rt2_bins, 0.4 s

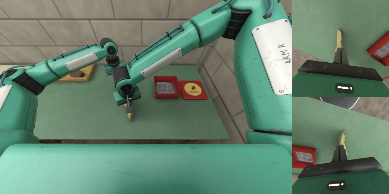R 397 88 215, 8 4 -100, -40 92 1, 2. L 580 174 214, -9 -4 -100, 40 -92 0, 2. Base. Head 0 54. Camera 129 2 666, 58 0 -81, 0 -100 0

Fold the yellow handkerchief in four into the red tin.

0 96 121 156 128 130 78 255 113 82 157 129 126 79 255 128 128 128 128 128
